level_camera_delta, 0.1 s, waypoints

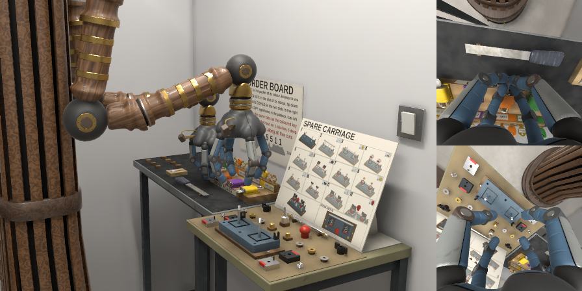R 59 414 1432, 0 100 0, -38 0 92, 78, tips 0 -49 179, 49 0 179, 0 48 179, -48 0 179. L -37 546 1903, 0 100 0, -99 0 17, 10, tips 0 13 179, 18 1 180, 0 -16 181, -14 0 180. Base. Camera 598, 0 23 97, 100 0 0

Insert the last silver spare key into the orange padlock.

R499500501500500500501t500500500i500500500m500500500r500500500 L510500504500501500490t500496497i492499495m499508496r507499496 B500500500
